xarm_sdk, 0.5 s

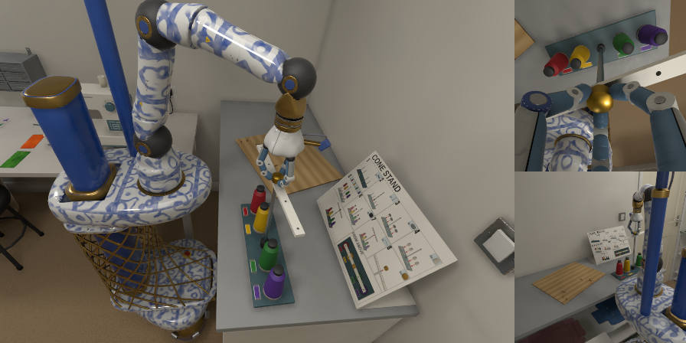R 412 -208 1179, 1 1 -100, -69 -72 -1, 23, tips 0 -20 146, 18 10 146, -16 10 146. Base. Camera 274 -671 1603, 13 74 -66, 99 -10 9
arm.set_servo_cartesian([412.2, -208.0, 1179.0, -179.4, 0.0, -43.8])
arm.set_gripper_position(140)
arm.move_thumb(0.0, -19.7, 146.0)
arm.move_index(17.6, 10.2, 146.0)
arm.move_middle(-16.3, 10.0, 145.8)
base.move(0.0, 0.0, 0.0)

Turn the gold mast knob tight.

arm.set_servo_cartesian([412.3, -208.2, 1179.8, -179.7, 0.4, -104.2])
arm.set_gripper_position(51)
arm.move_thumb(0.0, -10.1, 141.8)
arm.move_index(3.0, 3.5, 139.6)
arm.move_middle(-3.8, 0.6, 139.3)
